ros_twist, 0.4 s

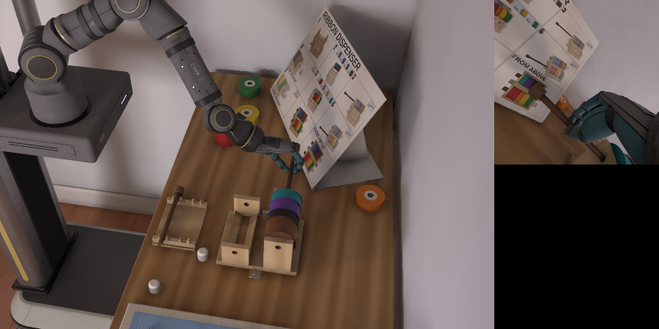R 643 -45 81, 35 1 -94, 94 1 35, 6, tips 13 31 105, 18 49 106, 4 50 105. Base. Camera 714 -991 1024, -13 70 -70, 98 18 0

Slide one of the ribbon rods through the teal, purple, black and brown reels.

twist: {linear: {x: 0.002, y: -0.096, z: -0.002}, angular: {x: 0.00, y: 0.00, z: 0.00}}
gripper: {position: 0.000}
thumb: {thumb_x: 0.000, thumb_y: 0.000, thumb_z: 0.000}
index: {index_x: 0.000, index_y: 0.000, index_z: 0.000}
middle: {middle_x: 0.000, middle_y: 0.000, middle_z: 0.000}
cmd_vel: {linear: {x: 0.000, y: 0.000}, angular: {z: 0.000}}
